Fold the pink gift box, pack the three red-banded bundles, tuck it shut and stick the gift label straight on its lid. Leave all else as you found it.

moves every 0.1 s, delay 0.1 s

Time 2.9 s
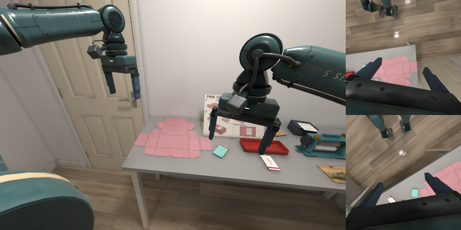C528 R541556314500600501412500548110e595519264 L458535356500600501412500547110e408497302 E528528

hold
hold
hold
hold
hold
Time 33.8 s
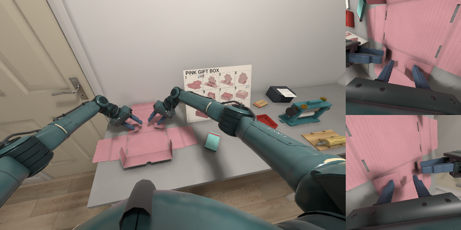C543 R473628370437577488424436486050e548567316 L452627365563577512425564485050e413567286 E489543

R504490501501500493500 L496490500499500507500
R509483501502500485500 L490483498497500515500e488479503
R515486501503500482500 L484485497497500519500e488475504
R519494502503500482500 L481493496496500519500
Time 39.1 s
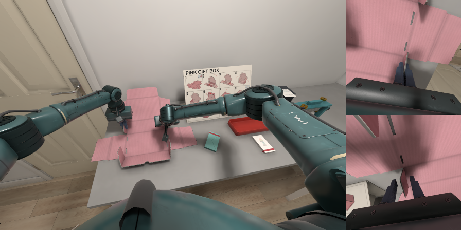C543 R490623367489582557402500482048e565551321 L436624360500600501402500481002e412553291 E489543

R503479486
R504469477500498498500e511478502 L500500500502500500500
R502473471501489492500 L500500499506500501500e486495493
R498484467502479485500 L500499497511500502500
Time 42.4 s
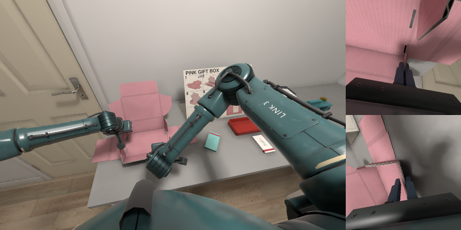C543 R484628324489578561515562423008e541537321 L437623354490585552402501480002e391553277 E489543

hold
hold
R501504498497501501500
hold
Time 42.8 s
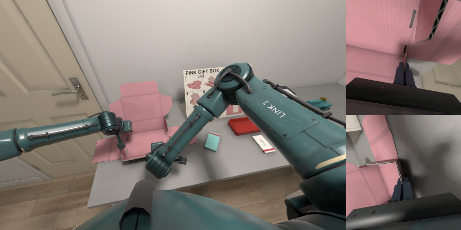C543 R483627325489577563515564424003e541537321 L438623354491585552402501481002e391553277 E489543

R501503499493501500500
R501502500489501499500
R501501501484501498500
R500501502481502498500
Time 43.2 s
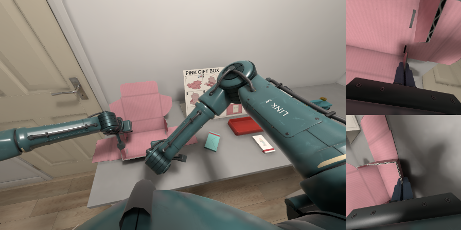C543 R483627326490582556516557419003e544534322 L438623354491585551402501481002e391553277 E489543

R500500502479502498500
R499500502478502498500 L499500500501500501500
R499501503479502498500 L499500500503500501500
R499501503479502498500 L499500499505500501500e498500498
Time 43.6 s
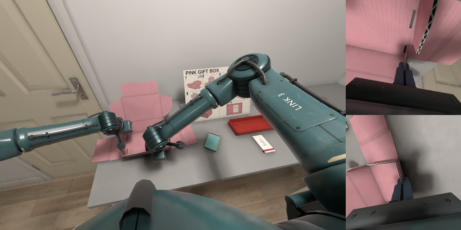C543 R483625328495595532518532407003e549532322 L438623354490585552402500481002e391553277 E489543

R499501503480502499500 L499501498507499501500
R499501503481502499500 L499501497509499502500
R499502502483501499500 L499502496511499502500
R499502501486501500500 L500502495513499502500
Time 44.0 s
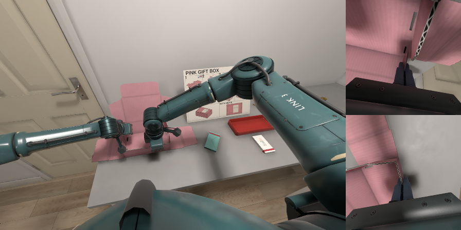C543 R483625330500600507519506402003e550535322 L438624353488578561402500482002e390556274 E489543

R500502500491502501500 L500502495514499502500
L500502495515500502500
L500502495514500502500e498512492
R501502498 L500502495512499501500
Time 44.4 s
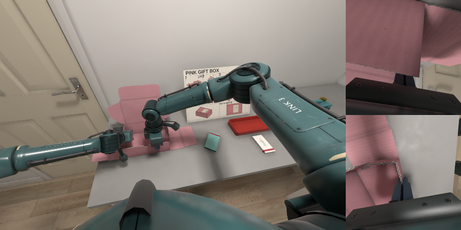C543 R482625331501600498520497402003e550537322 L438625351486564575402500482002e389561270 E489543

L501501497509499501500
L500501498507500500500
L500503499
L500506500
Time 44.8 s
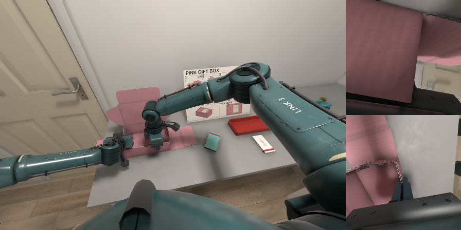C543 R482625330501600499520498402003e550537322 L438625350485557581402500481002e389564269 E489543

hold
hold
L500505500
hold
R501501500498502501513
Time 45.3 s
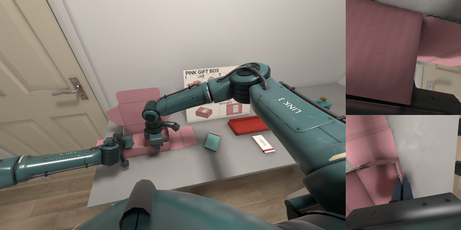C543 R482625331501600498519498402003e550537322 L438626350485557581402501482002e389564269 E489543

Re501497501
hold
hold
R500497500
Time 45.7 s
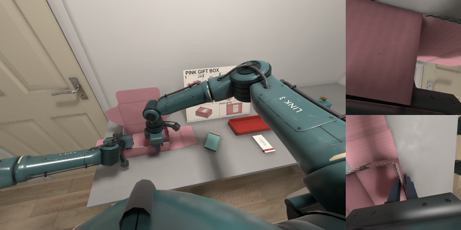C543 R483625331500600497518497402016e550536322 L438625350485557581402501482002e388564269 E489543

R500479500
R501461501500501500500
R507460504498505501500
R515472507495512502500
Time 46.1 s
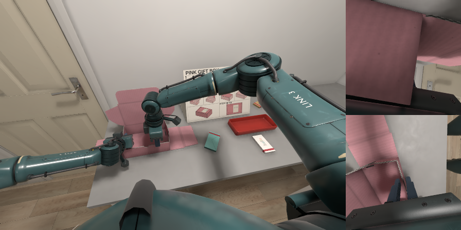C543 R484612331499600496515496401016e554530323 L438625350485556581402501482002e388564269 E489543

R525488512492521505500 L500506500
R533500516491527507500e543505497
R538506518489530507500e546509494
R537506518489530507500e544510491
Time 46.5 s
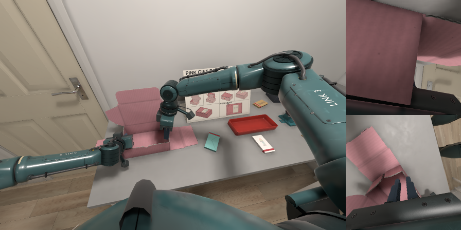C543 R497611337487598485479483404016e571531321 L438626350485556581402500482002e388564269 E489543

R536506519489531507500e543511488 L500506500503499499500
R536505520489531507500e541512486 L499506500504499498500
R537505520489530507500e538511485 L499505500504500495500
R537505521490530507500e536510482 L498506500504500494500
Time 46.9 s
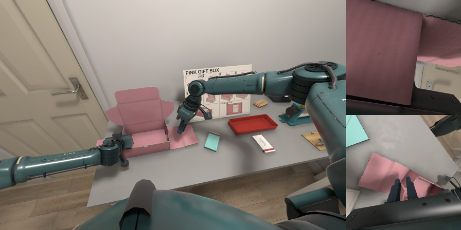C543 R513613345468593480442464426016e589536315 L438625350487556582402504481002e387564268 E489543

R537506521490530508500e531510483 L498506500504499493500
R537505522489531508500 L498505499504499493500
R537505522489531507500 L499505499504500493500
R535508521490528506500 L499505500504500494500
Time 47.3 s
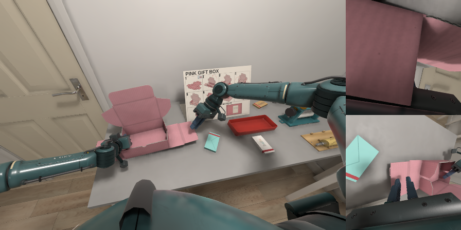C543 R532616355448584486421447470016e601541308 L437626349493556583403515481002e385565265 E489543

R524520515493520505500 L500505500
R510533508496511503500
R491535502
R477527498500501500500e485511510
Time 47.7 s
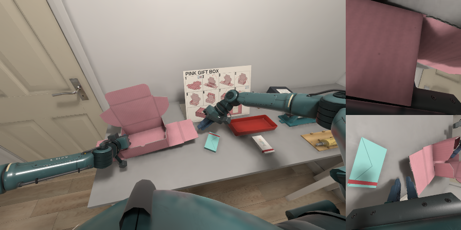C543 R535627358443582489420442486016e602548306 L437626349494555583403517481002e385565264 E489543

R478508497
R488489498
R493479499 L501504500503500502500
R492479498 L502505500502500504500
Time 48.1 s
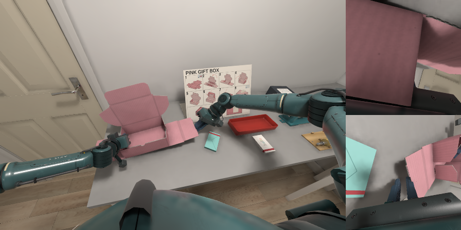C543 R528624357443582490420442485016e600546308 L437625349493555583403516481002e385564264 E489543

R489481498499500501500 L503505500501500506500
R486483498499500502500 L503505500501500507500
R483486497499500503500 L503505500501500508500
R480487497499500504500 L503506501501500508500
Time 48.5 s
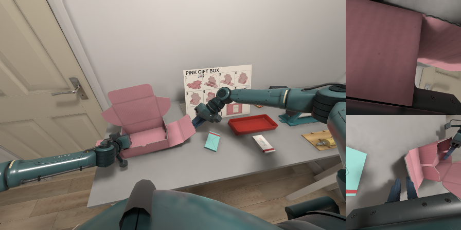C543 R523617356441580489421440486016e600543308 L437625349489556582402508481002e386564267 E489543

R479489497499500505500e495497504 L503506501501500507500e508503508
R479491497499500505500 L503506500502501507500e508503507
R486496498
hold
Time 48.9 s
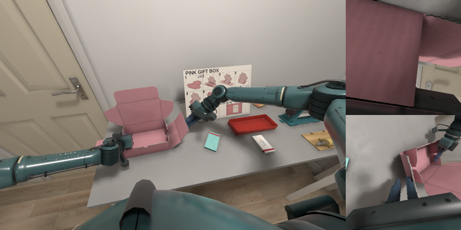C543 R515613354437577488425436486016e598542310 L438625350484557581402501480002e389564269 E489543

L501506500
hold
R499501501500500500540
R496500500500500502540
R492501500500500504540
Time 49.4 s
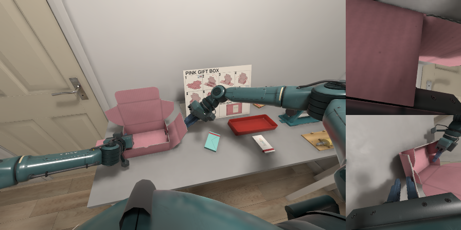C543 R515613354436576488425435486025e598543310 L438625350484557581402501480002e389564270 E489543

R488506499499500504535
R484510498499500503500
R481512497
R478510497500501502500
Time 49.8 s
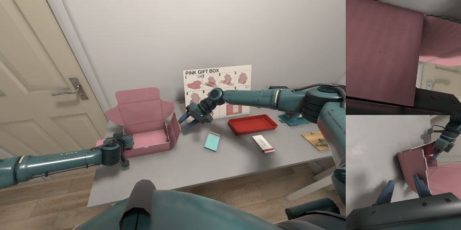C543 R509616353432573487429431487061e595547311 L438625350484557581402500481002e389564270 E489543

R476506497500501503500
R474503496499500504500
R473502496
R474502496500500500500
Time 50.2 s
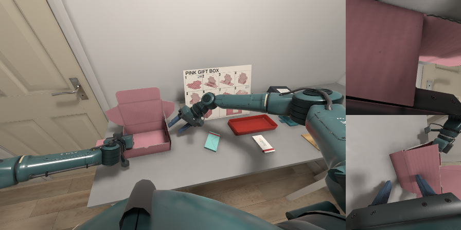C543 R499618351429569487432428488065e590550313 L438625350484557581402500481002e388564270 E489543

R476502496501500497500e482493510
R478502496501500494500
R483504496501500488500
R490505497503500483500
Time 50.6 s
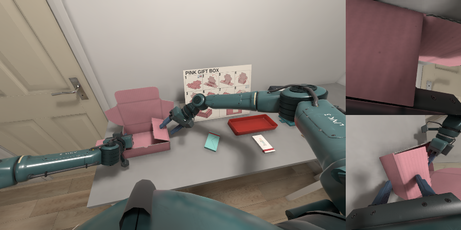C543 R489619350435575488426434487065e582545318 L438625350484557581402500480002e388564270 E489543

R494506499505500481500
R497507501507500481500
R498508502509501482500
R499508502511501484500e473477504
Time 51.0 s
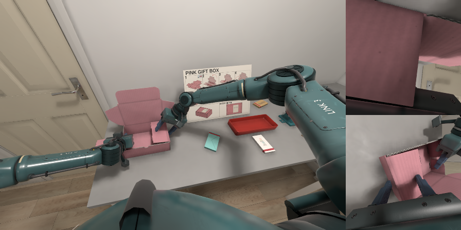C543 R487621350457590498411457482065e569533321 L438625350484557581402500481002e389564270 E489543

R499508503513501485500e475487503
R499509504514502485500e477493502
R500510506515503487500e478499502
R501511506515504488500e483504501
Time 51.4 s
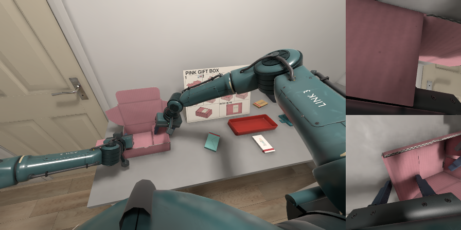C543 R487624351474596515405478478065e560530322 L438625350484557581402500481002e389564270 E489543

R503513507516504489500e487512501
R503512508518504491500e492519501
R504510509519504495500e496521501 Le501507497
R504509508518503497500e496517500 Le501507496
